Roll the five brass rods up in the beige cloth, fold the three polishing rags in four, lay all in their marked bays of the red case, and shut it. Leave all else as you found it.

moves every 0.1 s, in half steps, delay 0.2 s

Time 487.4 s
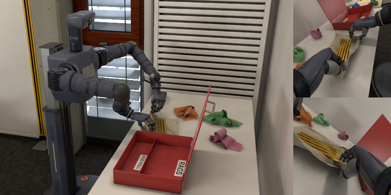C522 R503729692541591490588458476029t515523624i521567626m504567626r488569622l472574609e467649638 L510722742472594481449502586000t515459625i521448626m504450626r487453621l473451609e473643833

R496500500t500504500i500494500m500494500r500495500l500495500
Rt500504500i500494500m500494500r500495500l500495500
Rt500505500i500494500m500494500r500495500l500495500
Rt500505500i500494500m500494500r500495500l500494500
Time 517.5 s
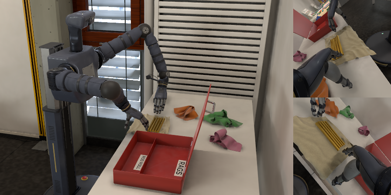C522 R484725690497600501600503510096t515488623i521605624m504606625r487607621l472604602e457639615 L517724758491600504518498598096t515512623i521399626m504394625r488393622l473398604e495606793

R500502500 L503502498500504500500
hold
hold
hold
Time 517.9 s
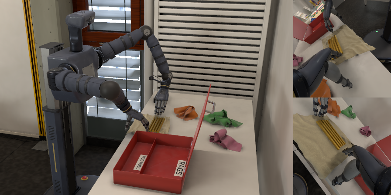C522 R484726689497600500599503512096t515488623i521605624m504606625r487607621l472604602e457639614 L519726758492599506526496597096t515512623i521399626m504394625r488393622l473398604e497609792

hold
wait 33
L498506501500496500500
L498514501500492500500e498512517
L497520499500488500500e499518522
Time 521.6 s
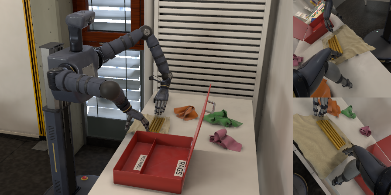C522 R484726689497600500599503512096t515488623i521605624m504606625r487607621l472604602e457639614 L519726758492600506525496597096t515512623i521399626m504394625r488393622l473398604e497609792

R500500500498500501500 L499522498500486500500e499518522
L506514494499490498500e501516513
L515506494e501510506
L525500491e503514505
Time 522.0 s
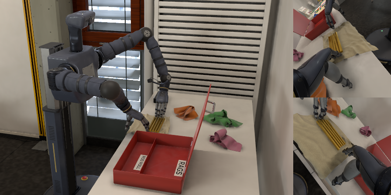C522 R484726689496600500599504512096t515488623i521605624m504606625r487607621l472604602e457638614 L518730758491599505516496599096t515512623i521399626m504394625r488393622l473398604e497612796

L527500491e503516505
L518502495e501512506
L504500495e500506507
L498498492e499500503
